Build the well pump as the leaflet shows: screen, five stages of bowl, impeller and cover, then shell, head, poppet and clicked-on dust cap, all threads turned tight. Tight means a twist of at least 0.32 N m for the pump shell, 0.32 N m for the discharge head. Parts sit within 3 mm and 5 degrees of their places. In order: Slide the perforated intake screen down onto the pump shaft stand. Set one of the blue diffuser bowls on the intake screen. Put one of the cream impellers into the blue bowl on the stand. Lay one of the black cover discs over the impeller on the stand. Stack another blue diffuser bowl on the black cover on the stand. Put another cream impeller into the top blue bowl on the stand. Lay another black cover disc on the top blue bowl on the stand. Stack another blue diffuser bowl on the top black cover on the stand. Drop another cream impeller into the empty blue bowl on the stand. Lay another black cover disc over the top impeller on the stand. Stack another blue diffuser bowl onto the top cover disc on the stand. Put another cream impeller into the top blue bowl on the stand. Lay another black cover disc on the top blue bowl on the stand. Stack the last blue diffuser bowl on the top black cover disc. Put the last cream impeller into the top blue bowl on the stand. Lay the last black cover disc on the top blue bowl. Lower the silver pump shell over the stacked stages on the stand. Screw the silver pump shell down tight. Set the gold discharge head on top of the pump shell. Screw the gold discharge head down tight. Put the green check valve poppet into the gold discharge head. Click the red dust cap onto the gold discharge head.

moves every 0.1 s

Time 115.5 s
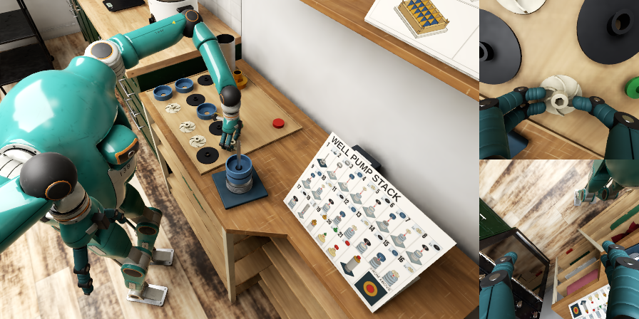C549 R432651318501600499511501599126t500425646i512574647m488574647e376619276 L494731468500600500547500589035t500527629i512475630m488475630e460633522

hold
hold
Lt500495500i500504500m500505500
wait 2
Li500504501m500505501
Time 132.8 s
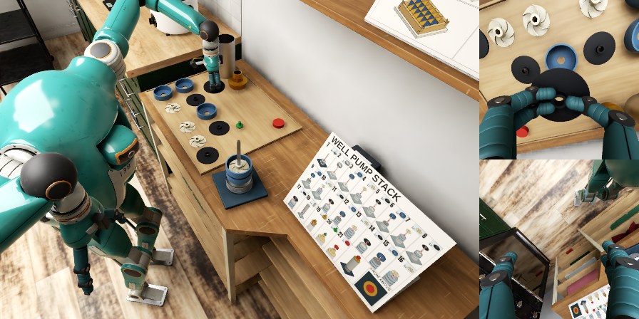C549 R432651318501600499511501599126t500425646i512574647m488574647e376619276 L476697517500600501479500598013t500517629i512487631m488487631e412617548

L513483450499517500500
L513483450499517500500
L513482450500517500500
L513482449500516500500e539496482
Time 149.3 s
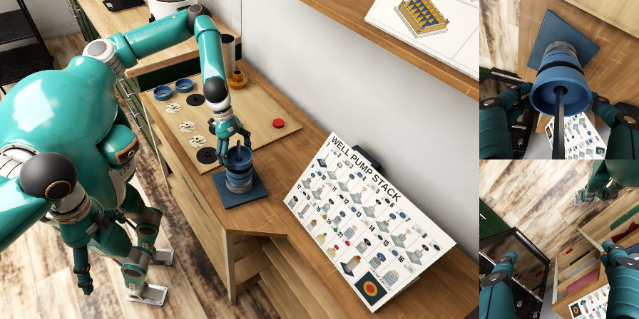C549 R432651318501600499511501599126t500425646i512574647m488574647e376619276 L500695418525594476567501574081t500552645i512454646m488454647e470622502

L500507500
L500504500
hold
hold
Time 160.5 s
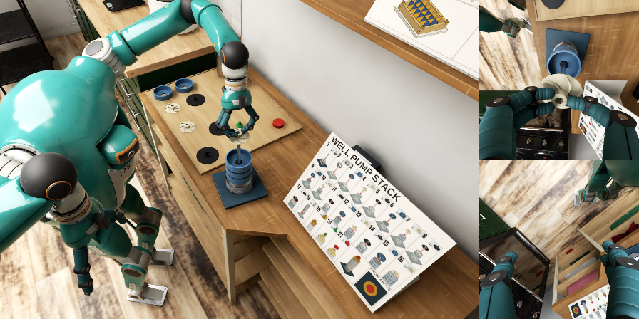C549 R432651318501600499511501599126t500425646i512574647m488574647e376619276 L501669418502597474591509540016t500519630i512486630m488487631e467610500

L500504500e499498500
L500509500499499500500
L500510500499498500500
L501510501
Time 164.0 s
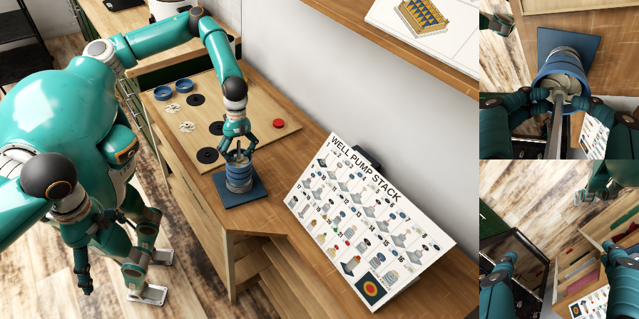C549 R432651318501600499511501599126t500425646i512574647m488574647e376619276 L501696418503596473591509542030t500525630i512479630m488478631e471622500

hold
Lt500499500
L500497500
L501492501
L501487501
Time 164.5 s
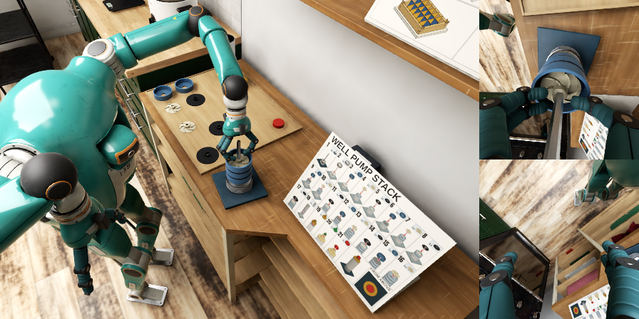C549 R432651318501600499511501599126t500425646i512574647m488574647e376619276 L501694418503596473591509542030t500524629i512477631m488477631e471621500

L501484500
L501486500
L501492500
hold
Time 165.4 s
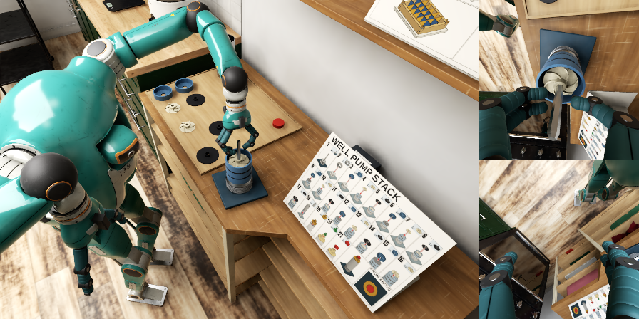C549 R432651318501600499511501599126t500425646i512574647m488574647e376619276 L500688420503596474590509542031t500524629i512477631m488476631e469619501

L486495529500499500500e484492527
L480496540500498501500t500501500e477491536
L477498547501494501500
L475504550502490501500
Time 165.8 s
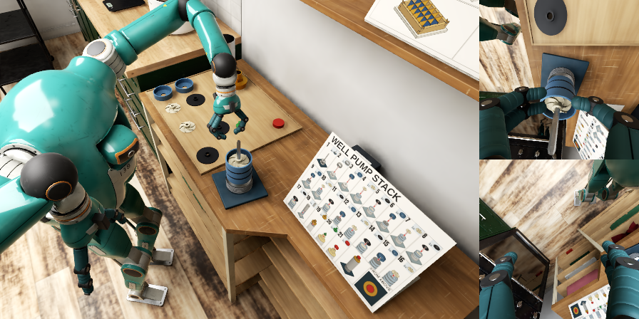C549 R432651318501600499511501599126t500425646i512574647m488574647e376619276 L493687435503597474589509545033t500525629i512475631m488475631e461616516

L476508551503486501500
L477511551504483501500
L478512550504482502500
L478513550504481502500
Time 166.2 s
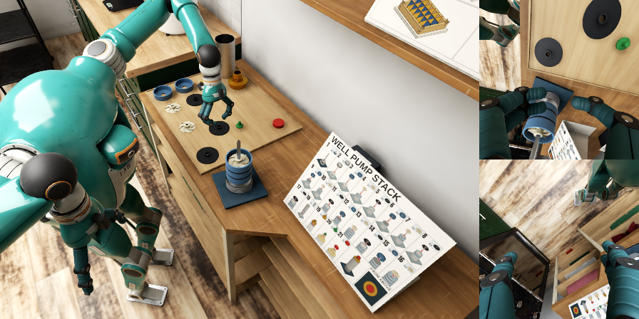C549 R432651318501600499511500599126t500425646i512574647m488574647e376619276 L482692459508598481573507568033t500525629i512475631m488475631e445616532

L478513550504481502500
L478513550503481502500
L478513550503482503500
L478513550503482503500
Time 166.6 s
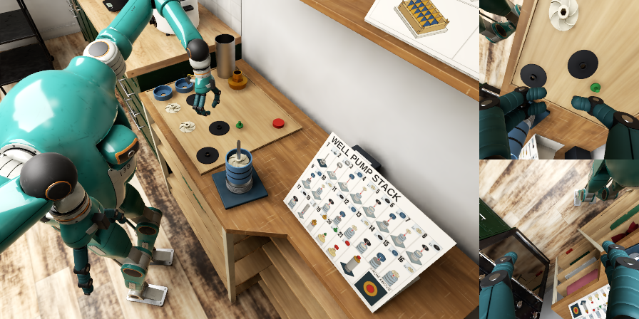C549 R432651318501600499511500599126t500425646i512574647m488574647e376619276 L473698481509599488551506586033t500525629i512475631m488475631e427617543

L479513550503481503500
L478513549503481503500
L478513550503481503500
L478513551503481503500e459501504
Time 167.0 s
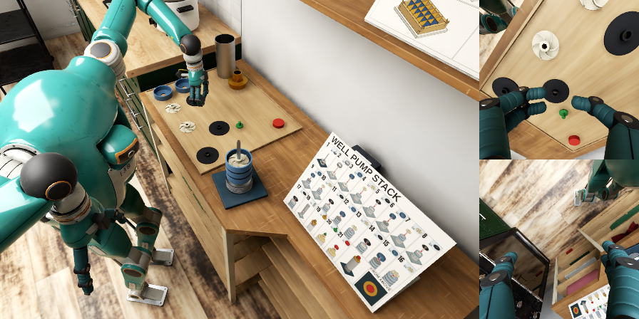C549 R432651318501600499511501599126t500425646i512574647m488574647e376619276 L464703503508600494525503597033t500525629i512475631m488475631e407616548

L479513551502481504500
L479513550502482504500
L478513550502482504500
L479514550502482503500
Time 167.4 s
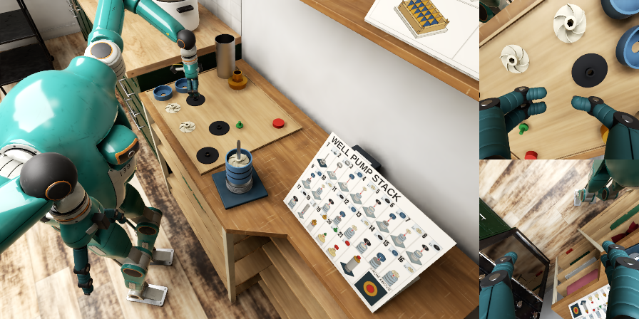C549 R432651318501600499511501599126t500425646i512574647m488574647e376619276 L455709525503600498497502600033t500525629i512475631m488475631e392616549

L480518547501482503500e482500498
L482522541501484503500e493502499
L489525526501491502500e504502501
L496524511501496501500
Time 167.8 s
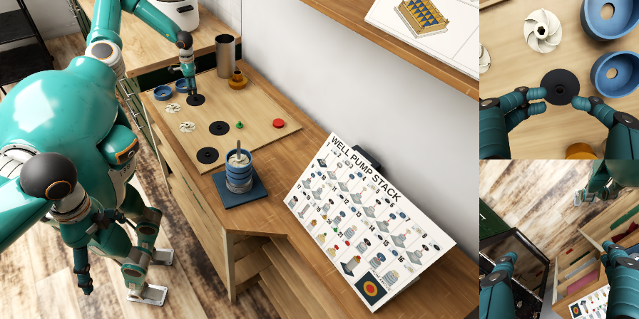C549 R432651318501600499511501599126t500425646i512574647m488574647e376619276 L449717539500600500479500598033t500525629i512475631m488475631e389616548

L500515502
L500505500500500500500
L500501500
hold
hold
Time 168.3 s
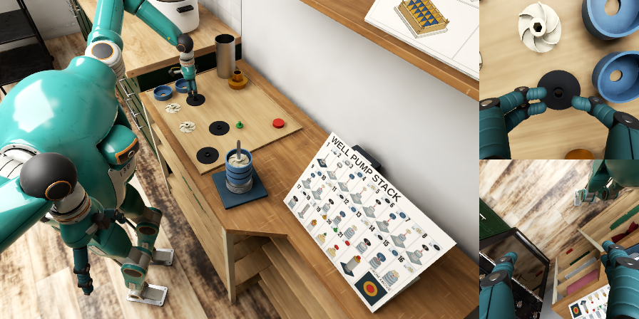C549 R432651318501600499511501599126t500425646i512574647m488574647e376619276 L449721540500600500478500598033t500525629i512475631m488475631e391616549

hold
L502504500
L505510500
L507516501
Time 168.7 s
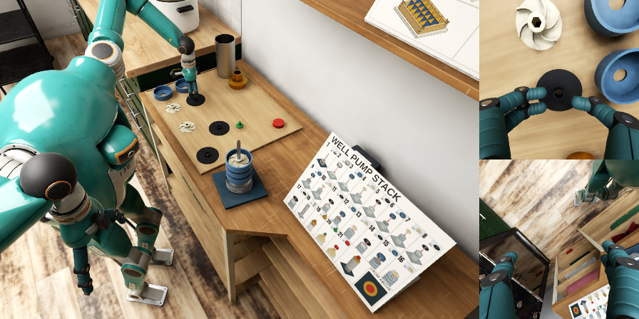C549 R432651318501600499511501599126t500425646i512574647m488574647e376619276 L450724540500600500478500598033t500525629i512475631m488475631e394616549

L508520501
L504520501
L501516500
L500509500
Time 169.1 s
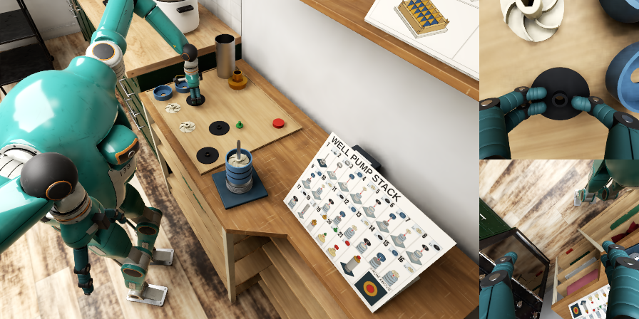C549 R432651318501600499511501599126t500425646i512574647m488574647e376619276 L452731540500600500478500598033t500525629i512475631m488475631e402618549

hold
L500501500
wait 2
Lt500495500i500505500m500505500
hold
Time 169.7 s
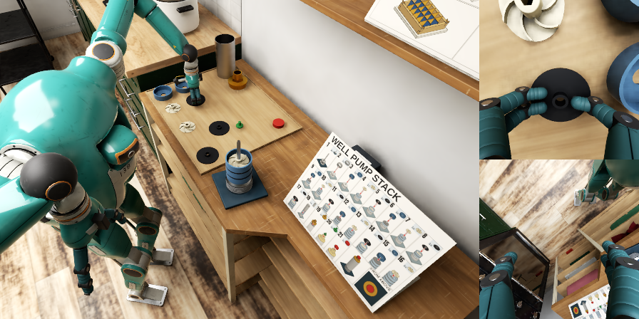C549 R432651318501600499511501599126t500425646i512574647m488574647e376619276 L452732540500600500478500598029t500524629i512477630m488477630e402618549

hold
Lt500497500i500504500m500505500
Li500504501
Li500504501m500505501
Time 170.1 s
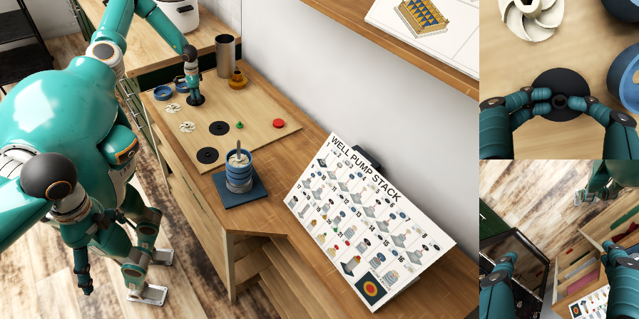C549 R432651318501600499511501599126t500425646i512574647m488574647e376619276 L452732540500600500478500598021t500520629i512482630m488483630e402618549

Lt500497501i500504501m500504501
Lt500502500i500505500m500505500
Lt500502500i500505500m500505500
Li500505500m500505500
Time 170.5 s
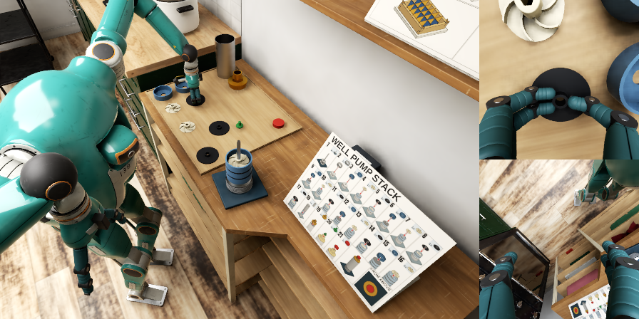C549 R432651318501600499511501599126t500425646i512574647m488574647e376619276 L452732540500600500478500598016t500521629i512488630m488488630e402618549

Li500505500m500505500
Li500505500m500505500
Li500505500m500505500
Lt500496500i500500499m500500499
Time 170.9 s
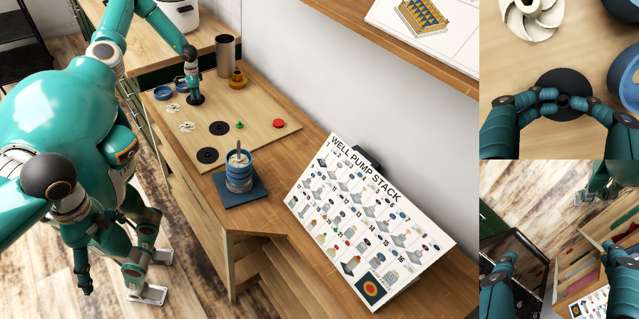C549 R432651318501600499511501599126t500425646i512574647m488574647e376619276 L452732540500600500478500598014t500523629i512492631m488492631e402618549

Lt500493499i500500499m500501499
Li500500499
L500499500i500503498m500503498
L500494500i500504498m500504498
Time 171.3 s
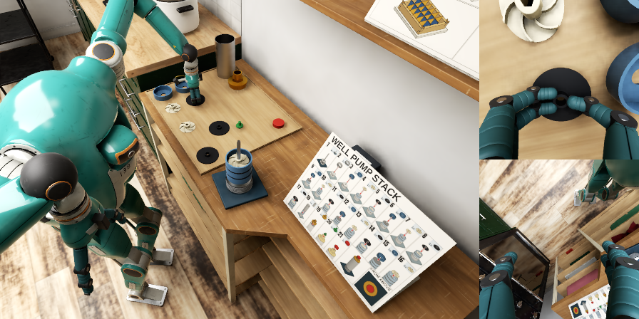C549 R432651318501600499511501599126t500425646i512574647m488574647e376619276 L452731540500600500478500598013t500520630i512489631m488490631e402618549

L500486500
L500477500
L503470493500502500500
L508465482500505500500e484499499
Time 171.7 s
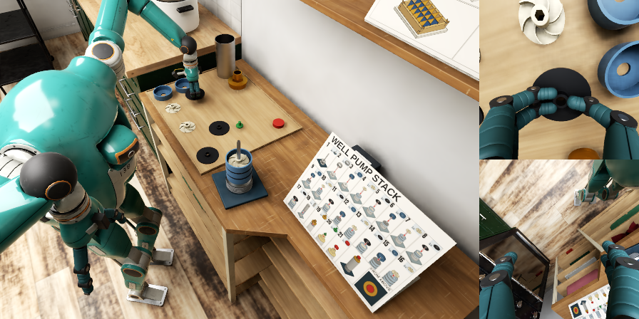C549 R432651318501600499511501599126t500425646i512574647m488574647e376619276 L453721538500600500480500598013t500520630i512489631m488490631e396616549

L513467469500508500500e495502500
L517472459500510500500
L519477454500512501500
L520478453500513501500
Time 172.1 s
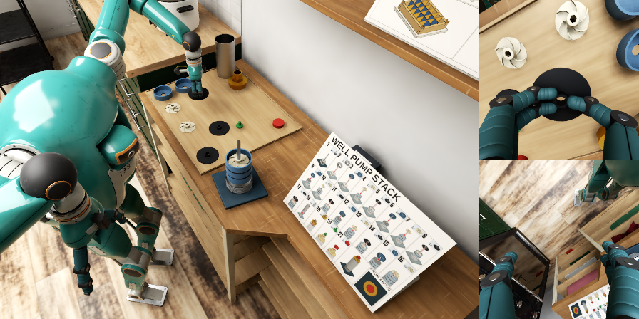C549 R432651318501600499511501599126t500425646i512574647m488574647e376619276 L459710523500600500494500600013t500520630i512489631m488490631e398617549

L520478453500512500500
L519478453499512500500
L519478453499512500500
L520478452500513500500
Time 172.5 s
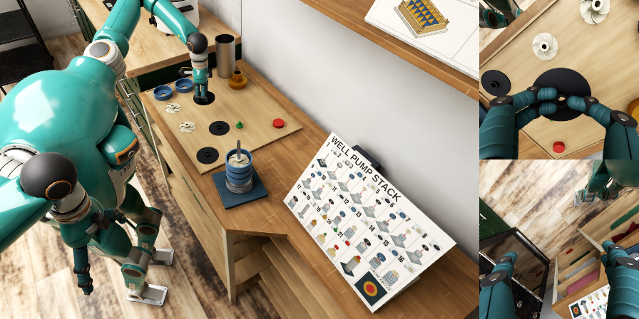C549 R432651318501600499511501599126t500425646i512574647m488574647e376619276 L468699500500600500514500599013t500519630i512489631m488490631e413617548

L520479452500513500500
L520478452499512500500e544494483
L520478453499512500500e543490479
L519478453500512500500
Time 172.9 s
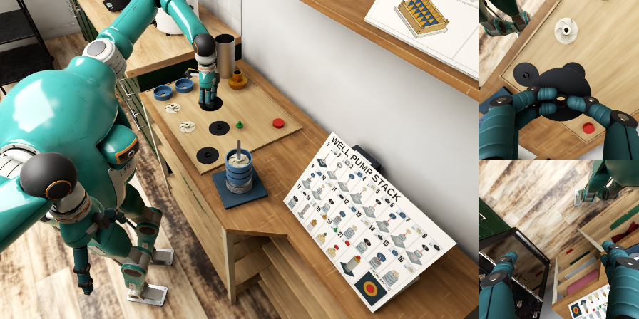C549 R432651318501600499511501599126t500425646i512574647m488574647e376619276 L476690480500600500533500595013t500519630i512489631m488490631e432614540

L519479453500512500500
L520478454500513500500
L520477453500513500500
L519478453500512500500
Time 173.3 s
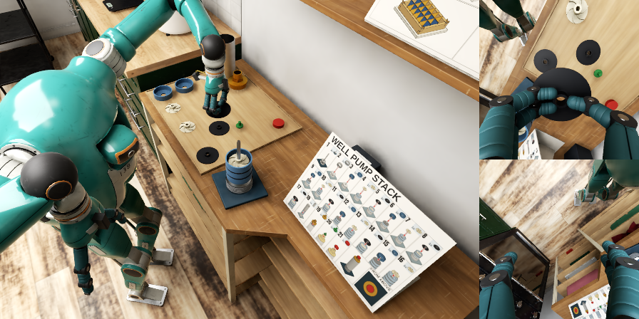C549 R432651318501600499511501599126t500425646i512574647m488574647e376619276 L483681462500600500548500588013t500519630i512489631m488490631e449611527

L519479453499512500500e530488462
L520479453499512500500e528489459
L520481452500511499500
L520485451500509499500
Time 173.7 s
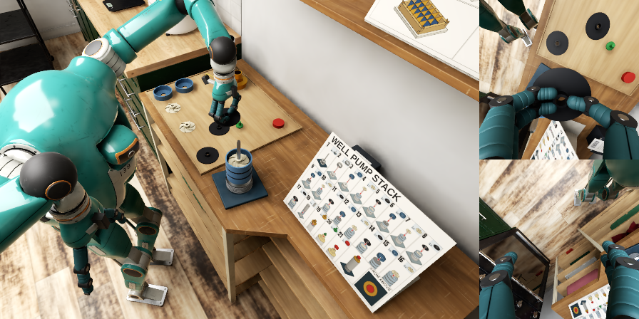C549 R432651318501600499511501599126t500425646i512574647m488574647e376619276 L492672438500600500564500577013t500519630i512489631m488490631e461607509

L519492452500506500500
L519496455499503500500
L516499463499502499500
L511501474500501499500
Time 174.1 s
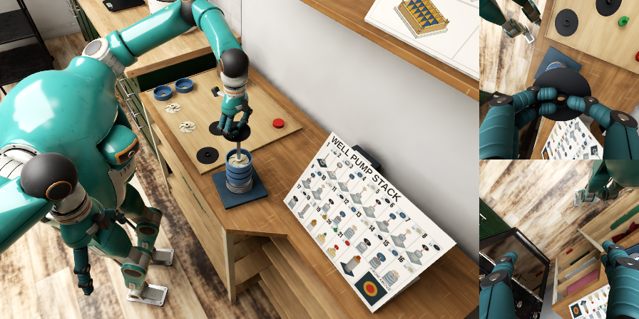C549 R432651318501600499511501599126t500425646i512574647m488574647e376619276 L499670421500600500567500574013t500519630i512489631m488490631e469608491

L506501485
L503501494
hold
L500500500
hold
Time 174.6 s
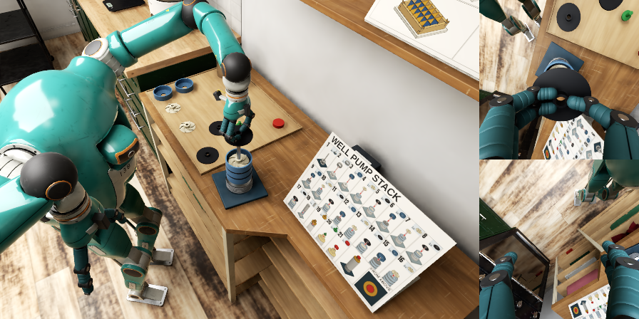C549 R432651318501600499511501599126t500425646i512574647m488574647e376619276 L500671418500600500567500574013t500519630i512489631m488490631e471608486

hold
L500504499499500500500
L499509498498500500500
L499511499498500500500
L500510500
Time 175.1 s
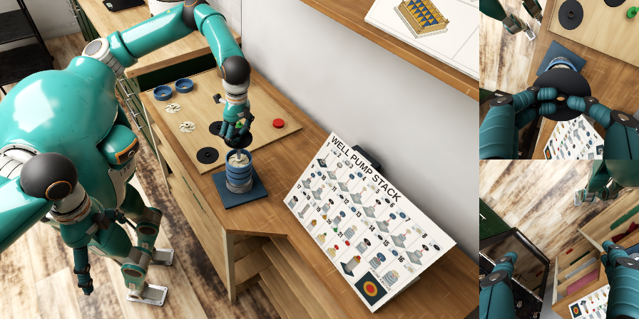C549 R432651318501600499511501599126t500425646i512574647m488574647e376619276 L500674417500600498567501574013t500519630i512489631m488490631e471610487

L500508500
L500508499
L500511500
L500515500
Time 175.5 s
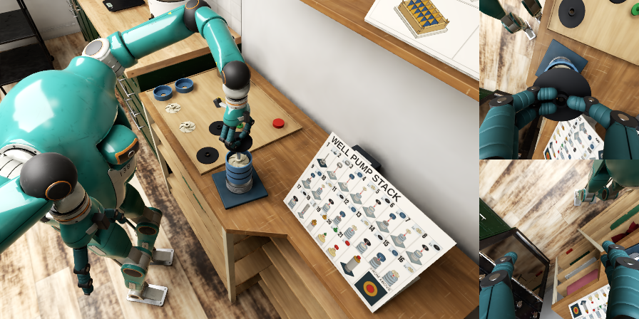C549 R432651318501600499511501599126t500425646i512574647m488574647e376619276 L500678417500600498567502574013t500519630i512489631m488490631e472611487

L500521500
L500525500
L500527500
L500526500
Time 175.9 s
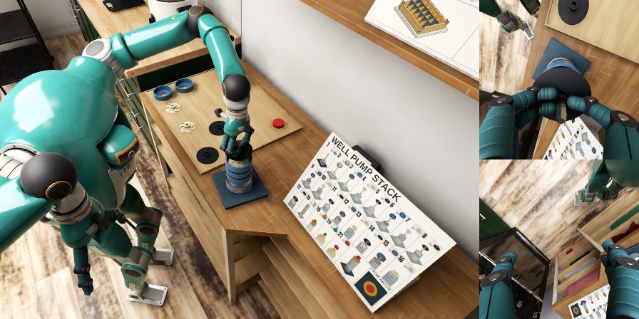C549 R432651318501600499511501599126t500425646i512574647m488574647e376619276 L500688417500600498567501574013t500519630i512489631m488490631e473616487

L500521500
L500514500
L500507500e500500499
L500503500
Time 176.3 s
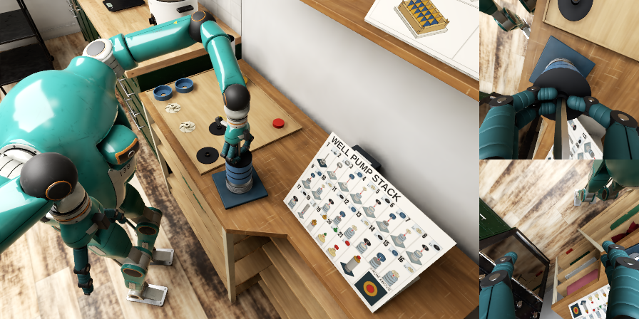C549 R432651318501600499511501599126t500425646i512574647m488574647e376619276 L500694417500600498567502574013t500519630i512489631m488490631e474619487

hold
hold
hold
Lt500497499i500503499
Lt500499500i500501500m500501500
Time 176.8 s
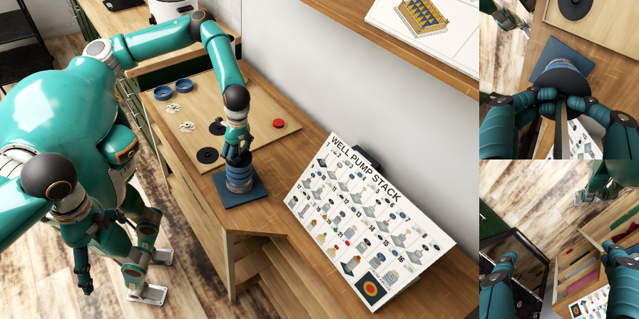C549 R432651318501600499511501599126t500425646i512574647m488574647e376619276 L500695417500600498567502574013t500519630i512489631m488490631e474619486

Lt500501500i500499500m500499500
Lt500502500i500498500m500498500
Lt500504500i500496500m500496500
Lt500505500i500495500m500495500
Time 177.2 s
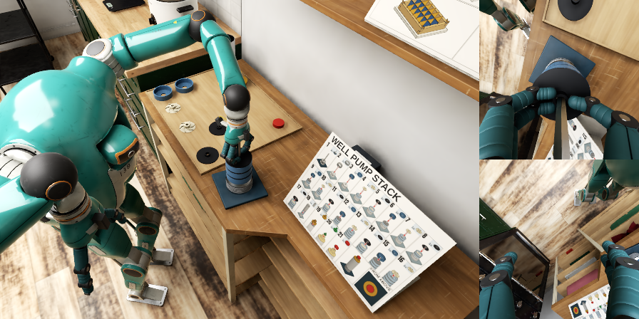C549 R432651318501600499511501599126t500425646i512574647m488574647e376619276 L500695417500600498567502574016t500521630i512488631m488488631e474619486

Lt500506500i500490499m500489499
Lt500501499
Lt500499500i500494500
Lt500498500m500497500
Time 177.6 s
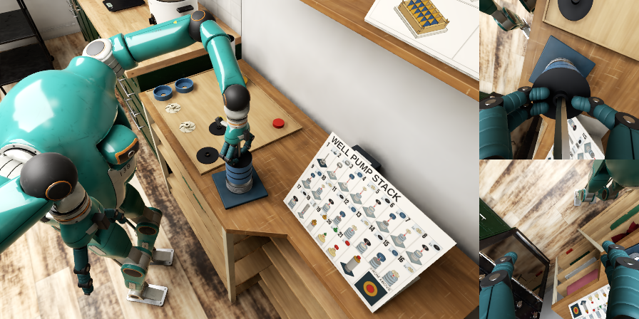C549 R432651318501600499511501599126t500425646i512574647m488574647e376619276 L500695417500600498567501574030t500525629i512479630m488478631e474619486

hold
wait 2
L501495501
L501489501
L501484501
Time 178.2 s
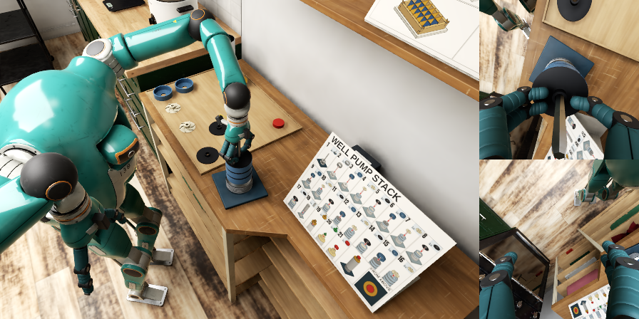C549 R432651318501600499511501599126t500425646i512574647m488574647e376619276 L500693418500600498567501574029t500524630i512478631m488477631e474618487

L500484500
L500489500
L500496500
hold
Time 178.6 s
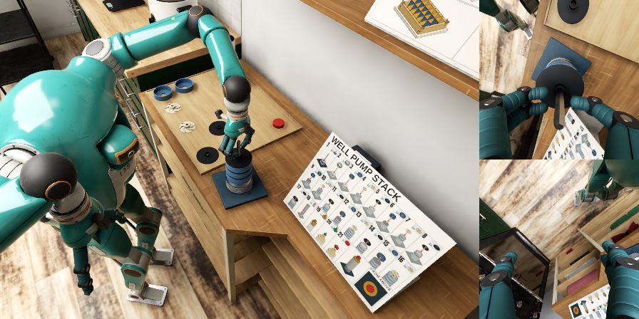C549 R432651318501600499511501599126t500425646i512574647m488574647e376619276 L501688418500600498567501574029t500524630i512478631m488477631e473616487

L500499500
hold
hold
hold
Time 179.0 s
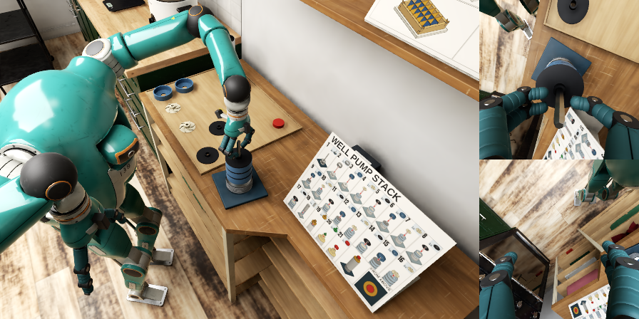C549 R432651318501600499511501599126t500425646i512574647m488574647e376619276 L501688418500600498567501574029t500524630i512478631m488477631e473616487

L495499505t500508501i500492500m500492500
L488498511t500512505i500483509m500484509
L479496520500499500500t500518513i500478515m500479515
L471495528500498500500t500523514i500475514m500476514
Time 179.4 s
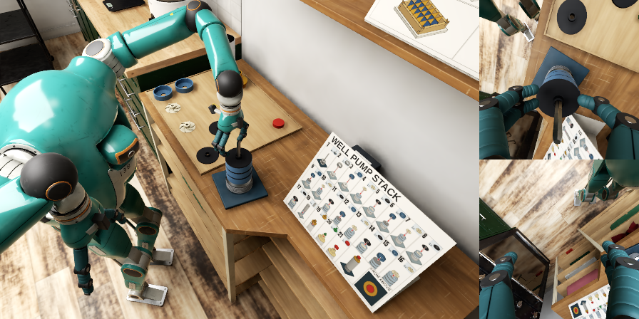C549 R432651318501600499511501599126t500425646i512574647m488574647e376619276 L494686424500600498567501575062t500538639i512459642m488459642e471614493

L468497537500496500500t500524510i500478507m500478507
L469500542500493501500t500518504i500485502m500485502
L473504547500489501500
L477507548500486501500
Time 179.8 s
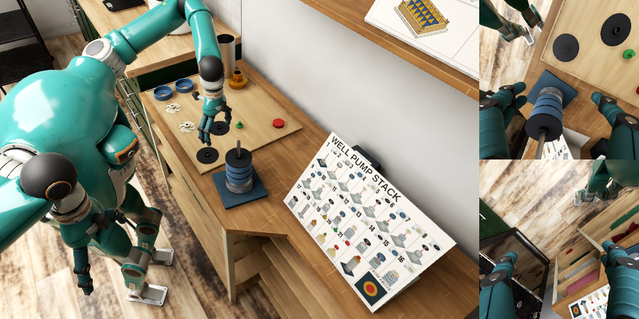C549 R432651318501600499511500599126t500425646i512574647m488574647e376619276 L483686440501600497559502581101t500559646i512442646m488442646e462612511

L480508549501484501500e468498541
L480509549501484501500
L480508549501484500500
L480509549500484500500
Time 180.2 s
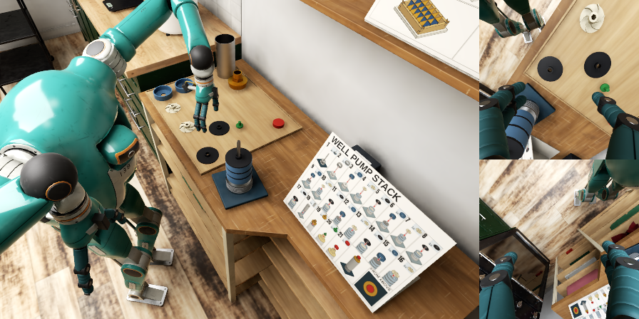C549 R432651318501600499511500599126t500425646i512574647m488574647e376619276 L474690464501600498536501593102t500560645i512441646m488441646e447612529

L480509549500484501500
L480509550501484501500
L480508549501484501500
L480509549501484500500
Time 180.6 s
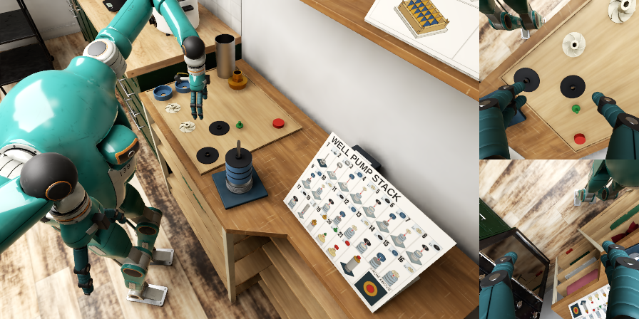C549 R432651318501600499511500599126t500425646i512574647m488574647e376619276 L466694482501600499515501599102t500560645i512441646m488441646e426615543

L480509549500485500500
L480509549500485500500
L480508549501484501500
L480508549501484501500e449505503
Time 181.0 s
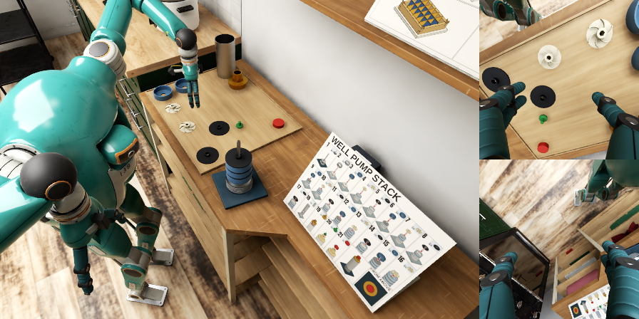C549 R432651318501600499511501599126t500425646i512574647m488574647e376619276 L457698506501600499489501599102t500560645i512441646m488441646e402616549

L480509550501484500500e451505500
L481509549500484500500e456503497
L480508549500484500500e462500494
L479509549501484501500e467501493
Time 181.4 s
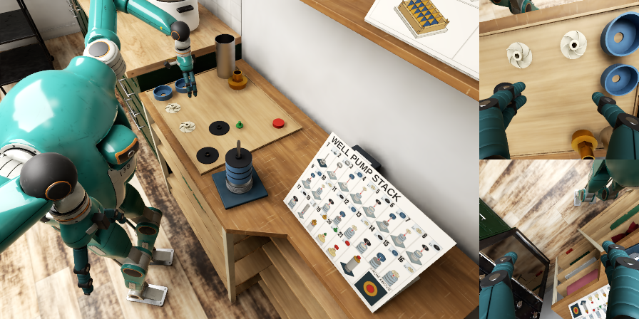C549 R432651318501600499511501599126t500425646i512574647m488574647e376619276 L448702528501600499465501594102t500560645i512441646m488441646e383618548

L480508549501484500500e472501493
L480509549500484500500e477500493
L480509550500484500500e482500494
L480510549501485501500e490495495
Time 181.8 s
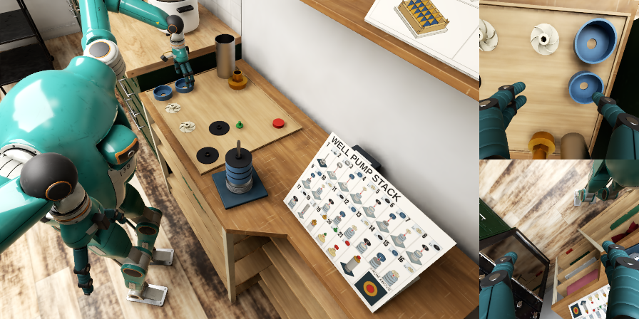C549 R432651318501600499511501599126t500425646i512574647m488574647e376619276 L441705546501600499447501585102t500560645i512441646m488441646e372618546

L481514545501486501500e499490497
L484520539501487500500e509488499
L491523525501492500500e514493502
L497522510
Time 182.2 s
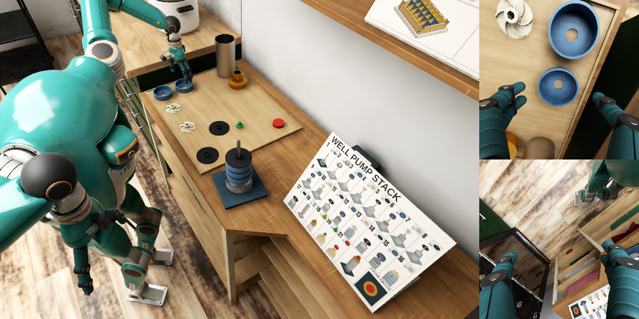C549 R432651318501600499511501599126t500425646i512574647m488574647e376619276 L435714563500600500433500574103t500560645i512441646m488441646e374614545

L500513502
L500505500500500500500
hold
hold
hold
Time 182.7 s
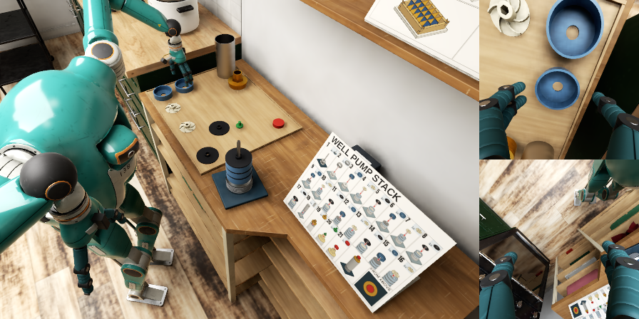C549 R432651318501600499511501599126t500425646i512574647m488574647e376619276 L435716563500600500432500574103t500560645i512441646m488441646e377614546

L501505501
L502510502
L504516502
L504520502
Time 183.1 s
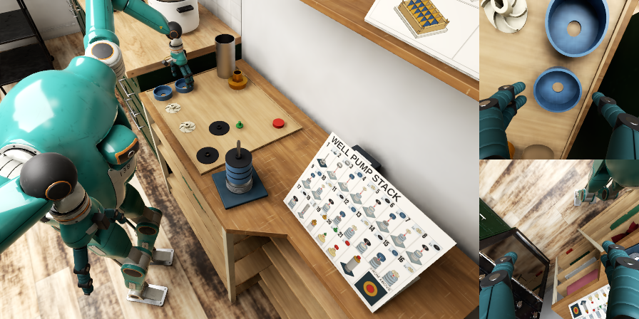C549 R432651318501600499511501599126t500425646i512574647m488574647e376619276 L436720563500600500433500574103t500560645i512441646m488441646e380615547

L503520502e520499504
L501516501e517498503
L500509500
L500503500
